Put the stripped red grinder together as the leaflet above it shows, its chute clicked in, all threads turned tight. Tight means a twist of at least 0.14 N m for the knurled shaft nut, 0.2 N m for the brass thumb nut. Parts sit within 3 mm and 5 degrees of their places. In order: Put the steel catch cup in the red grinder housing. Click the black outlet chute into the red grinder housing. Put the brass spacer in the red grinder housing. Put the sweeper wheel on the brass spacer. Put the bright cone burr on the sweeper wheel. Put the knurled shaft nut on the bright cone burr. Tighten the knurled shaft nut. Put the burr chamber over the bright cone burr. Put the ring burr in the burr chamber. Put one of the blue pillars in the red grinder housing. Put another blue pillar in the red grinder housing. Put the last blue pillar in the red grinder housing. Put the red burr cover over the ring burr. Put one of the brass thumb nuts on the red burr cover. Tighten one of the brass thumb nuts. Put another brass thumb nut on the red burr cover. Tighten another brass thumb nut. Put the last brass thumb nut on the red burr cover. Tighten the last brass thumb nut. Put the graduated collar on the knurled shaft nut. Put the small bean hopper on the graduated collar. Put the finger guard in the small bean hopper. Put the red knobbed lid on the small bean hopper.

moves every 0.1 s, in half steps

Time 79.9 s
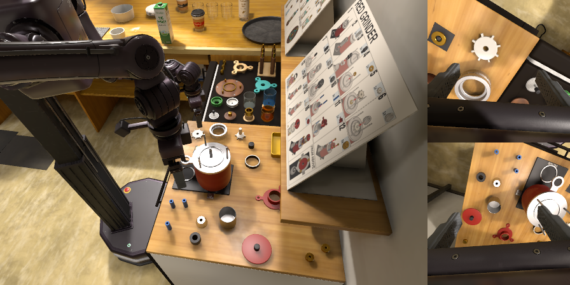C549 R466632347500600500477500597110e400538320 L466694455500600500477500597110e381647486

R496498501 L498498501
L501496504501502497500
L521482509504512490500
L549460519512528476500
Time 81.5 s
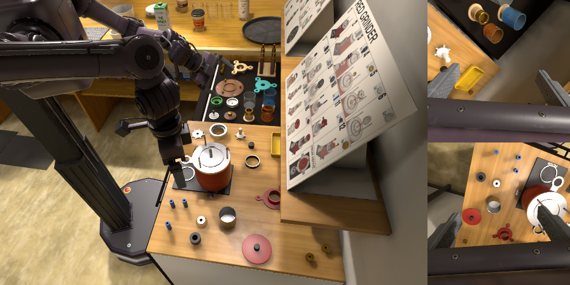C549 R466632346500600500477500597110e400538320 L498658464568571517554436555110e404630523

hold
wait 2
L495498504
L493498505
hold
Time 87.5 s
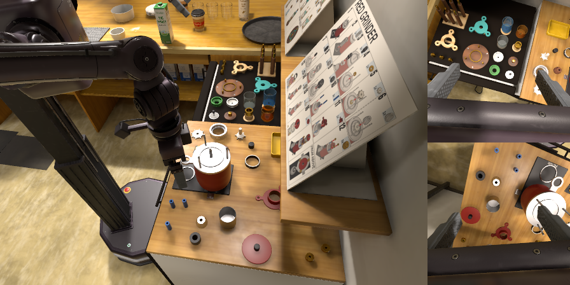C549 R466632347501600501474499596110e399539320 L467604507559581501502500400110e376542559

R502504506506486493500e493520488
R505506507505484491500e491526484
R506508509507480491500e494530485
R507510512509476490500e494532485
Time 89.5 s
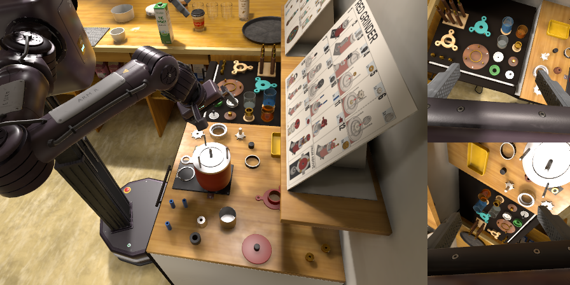C549 R492633396539582542418551475110e413576314 L468604507559581501503500400110e376542559

R520462572476446458500e552490522
R516464567475448458500e549486525
R517460562475450458500e545480525
R515458554473452459500e540470525
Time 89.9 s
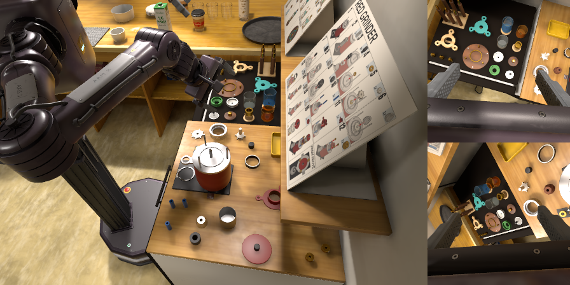C549 R497625411546577544454563437110e423573318 L467604507559581501503500400110e376542560

R512460547468456459500e538470524
R509460539469458461500e531466522
R511464532470462463500e528460526
R512462525468466463500e522458523
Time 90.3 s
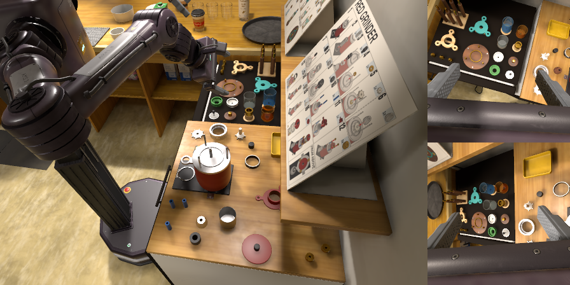C549 R500617420555572542496552415110e429565323 L467604507559581501503500400110e376542560

R511464522469470465500e517458521
R509468516470472469500e513460521
R509470511471476471500e509462516
R509470507474480474500e507466517
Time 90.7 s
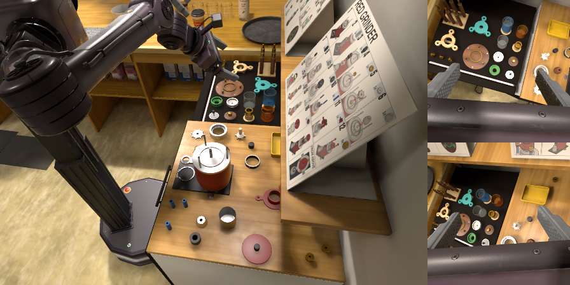C549 R503610424563567538526528408110e432556327 L467604507559581501503500400110e375542559

R508472503476482477500e503468514
R506476500479486480500e501470513
R506480500482490483500e503476512
R504484499486492486500e502482510
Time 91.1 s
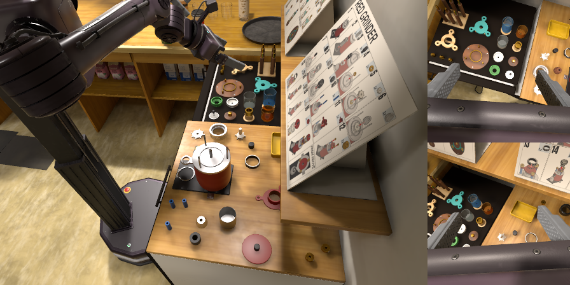C549 R505605424569563535539508408110e432550329 L467604507559581501503500400110e376542560

R502486499489494489500e501486508
R501490497493496492500e500490506
R499494498497498497500
hold
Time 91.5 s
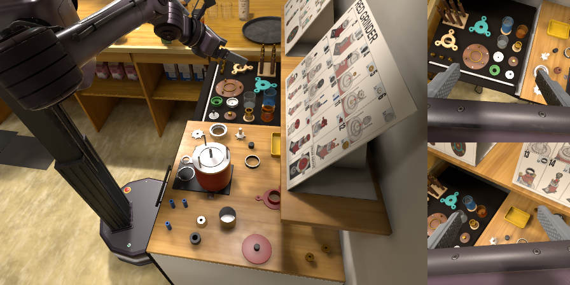C549 R506603424571562534543500410110e431548330 L467604507559581501503500400110e375542559

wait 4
R496498500
hold
R496498500
hold
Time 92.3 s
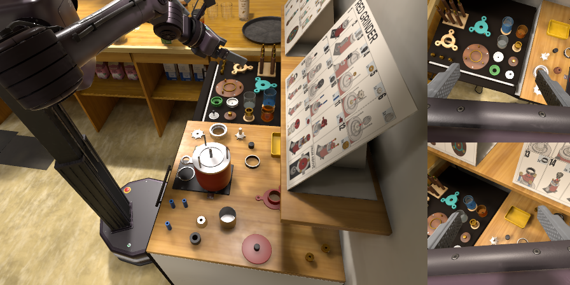C549 R505603424571562534543500410110e431548330 L467604507559581501503500400110e375542559

hold
hold
B500499495
B500496485
R497498497 B500493472
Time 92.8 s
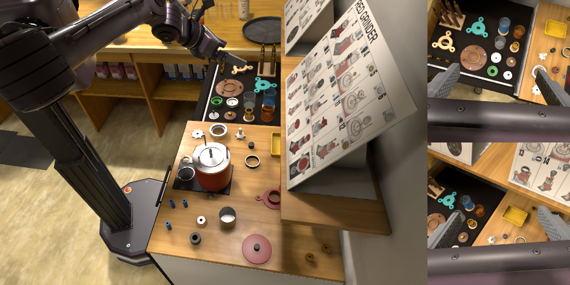C549 R505603419572562531540500408110e430548328 L470604504559581499499499400110e378542558

B501490459
B501487448
B501485440
B500483434
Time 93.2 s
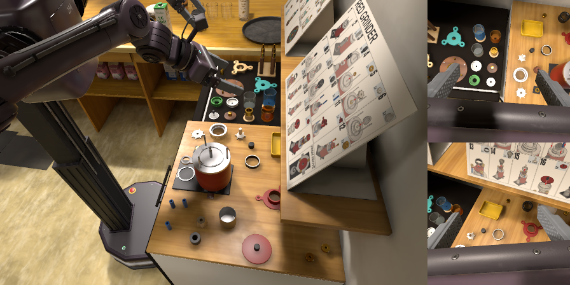C549 R502603388576562519524500403110e414548313 L481604478558581490483500401110e398542549

B500482428
B500482425
B500482425
B500482427
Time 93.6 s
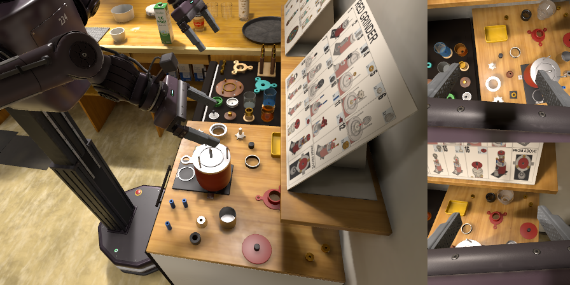C549 R489603349579562502502500400110e387548296 L489604441554581477461500408110e424542529

B500483431
B500485437
B501487446
B501489456
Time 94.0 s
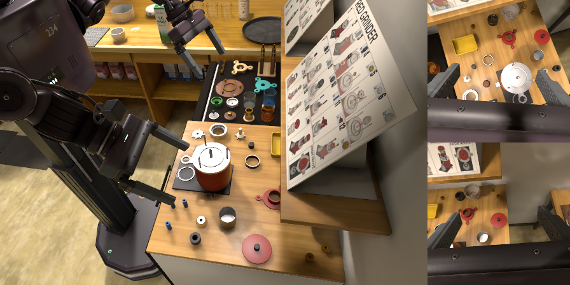C549 R473603319578562487484501401110e361548286 L489604410549581468445500416110e442542508

B500492467
B500495479
B500498491
hold
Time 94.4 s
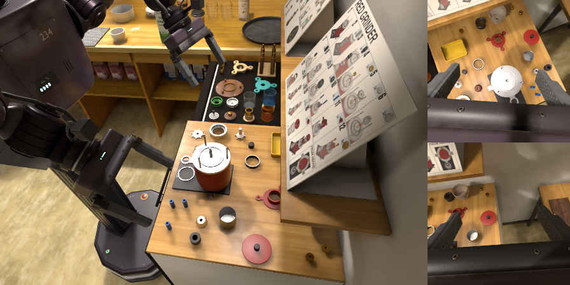C549 R467603312577561483478501402110e351548284 L488604401547581465441500419110e448542499

hold
hold
hold
hold
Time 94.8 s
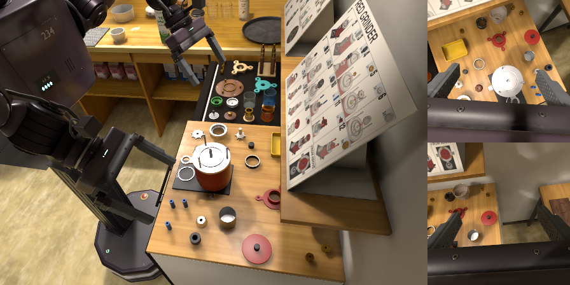C549 R467603313577562483478500402110e351548284 L488604402547581465441500419110e448542499

hold
hold
hold
hold
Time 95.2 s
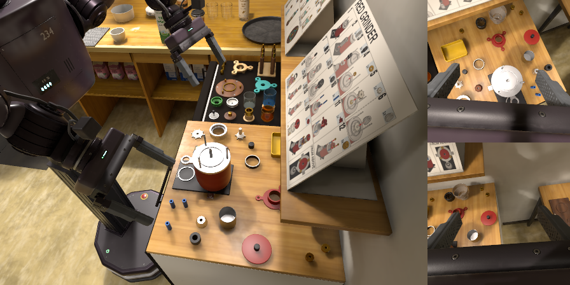C549 R467603312577562483478500402110e351548284 L488604402547581465441500419110e448542499

R499502503 L499502503
R498510501e504510500 L498510501e503510497
R496522501e503524501 L496522501e503524497
R496532501e503536501 L496534501e501536497
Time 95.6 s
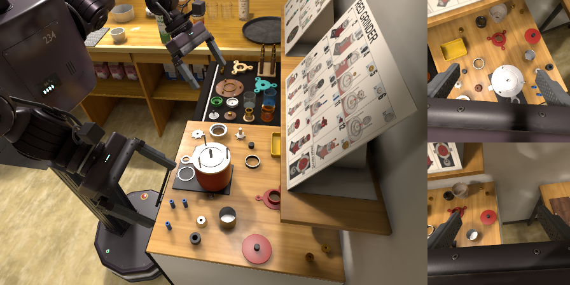C549 R467606313577562483478500402110e351551284 L488608402547581465441500419110e448545499

R498542501e504542500 L498542501e503542497
R498552501e506546498 L498550501e505544496
R498546501e506542498 L498546501e505542496
R496540501e504538500 L498540501e503540497
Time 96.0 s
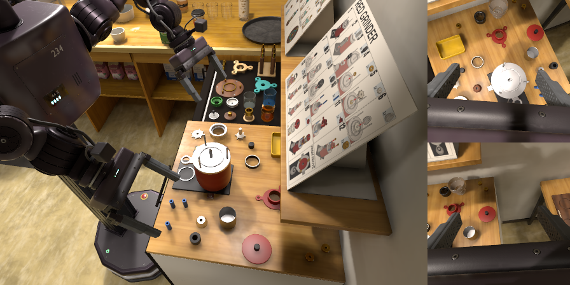C549 R467617312577562483478500402110e352560283 L488618402547581465441500419110e448554499

R496536501e503538501 L496538501e501540497
R496538501e504542500 L496540501e501542497
R498538501e504542500 L497540503e501542497
R498540501e504542500 L499540503e503542497
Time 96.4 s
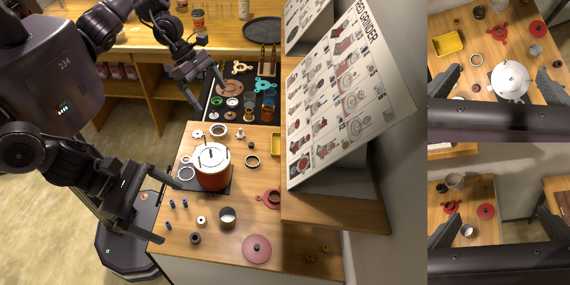C549 R467626312577562483478500402110e351569284 L488627402547581465441500419110e448564499

R499540503e504540500 L498540501e503540497
R499540503e504540500 L498538501e503540497
R498540501e504540500 L496540501e503540497
R496536501e503538501 L496538501e501540497
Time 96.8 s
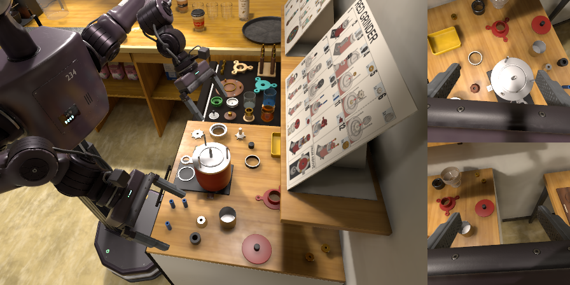C549 R467635312577562483478500402110e352578283 L488637402547581465441500419110e448573499

R496536501e503540501 L498538501e501540497
R496540501e504542500 L498540501e503542497
R498540501e504540500 L498538501e501540497
R498530501e503538501 L498530501e499538498
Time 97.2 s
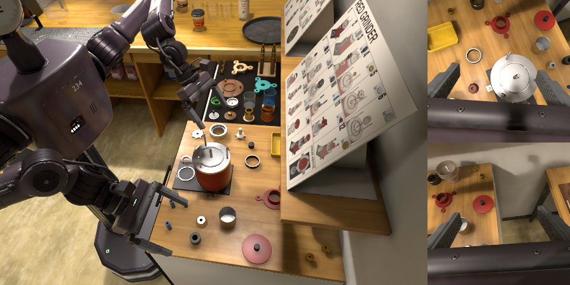C549 R467644312577562483478500402110e352587284 L488645402547581465441500419110e448582499

R498516501e503526501 L499516503e499526498
L497504503
L496498501
hold
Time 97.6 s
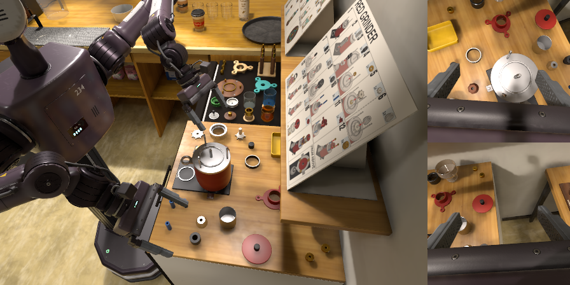C549 R467645312577561483478500402110e351591284 L488646402547581465441500419110e448585499

hold
hold
R504510509501496504464
R510522520501492508500
R519538531501486513500
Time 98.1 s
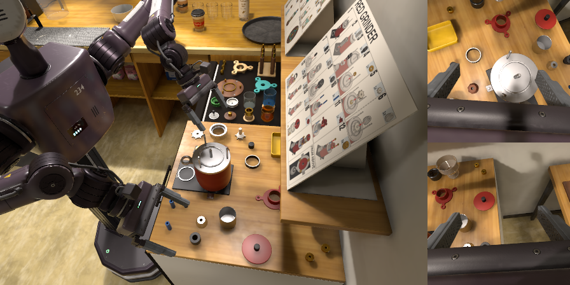C549 R468648314576564486481500402110e354590284 L488646402547581465441500419110e448585499

R527552541502480516500
R530562548502476521500
R531564550501476523500e575490521
R531562550500476522500e578492527
